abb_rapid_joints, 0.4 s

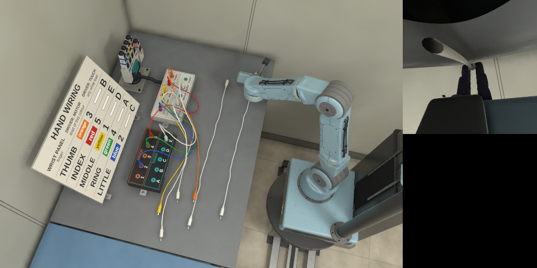R joints 38 15 13 117 -88 58 -79, 422 -333 20, 0 -76 -65, 100 -2 2, 10. Torso joints 237. Base. Camera 468 594 1296, 9 -43 -90, -97 -23 1
MoveAbsJ [37.8,14.9,12.6,117.1,-87.5,57.9,-78.8], vmax, fine, tool0;
g_MoveTo 9.8;
Set_torso [236.6];
Set_base [0.0,0.0,0.0];

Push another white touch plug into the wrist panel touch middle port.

MoveAbsJ [37.8,13.5,15.5,102.4,-66.9,67.0,-86.7], vmax, fine, tool0;
g_MoveTo 0.5;
